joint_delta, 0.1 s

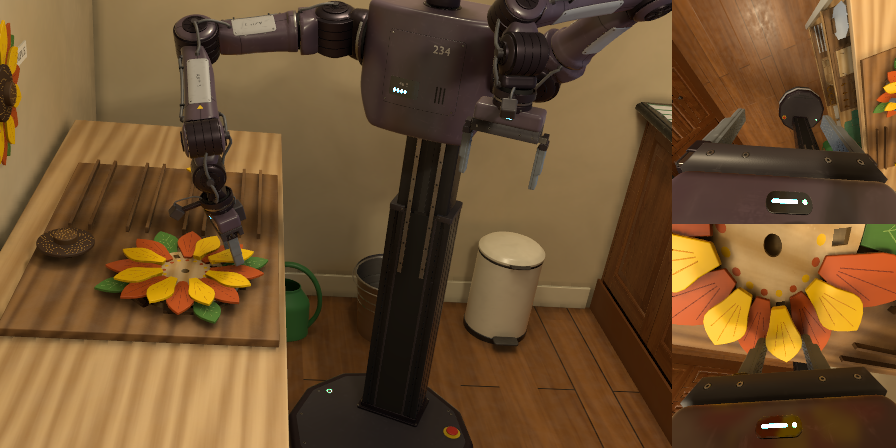R joints 77 62 -102 97 -72 8 -13, 387 -289 71, -23 19 -95, -68 -74 2, 50. L joints -26 143 43 106 -77 44 144, 455 235 422, 0 0 -100, 0 -100 0, 110. Torso joints 861. Base. Camera 1788 412 980, -84 -29 -46, -37 92 10

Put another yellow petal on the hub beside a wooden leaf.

R499500500496501501496489 B500500500
